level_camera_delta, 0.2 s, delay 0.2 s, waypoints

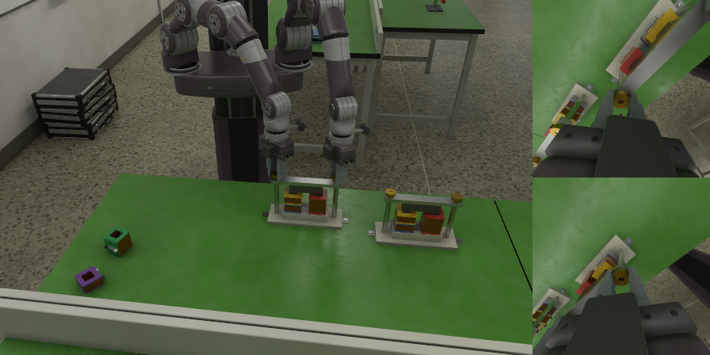R 16 784 1135, 0 100 0, -73 0 69, 27. L 194 784 1108, 0 100 0, -36 0 93, 27. Base. Camera 948, -1 58 82, 100 2 0

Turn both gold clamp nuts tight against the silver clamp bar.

R499499499500604500492 L499500500500603499492 B500500500
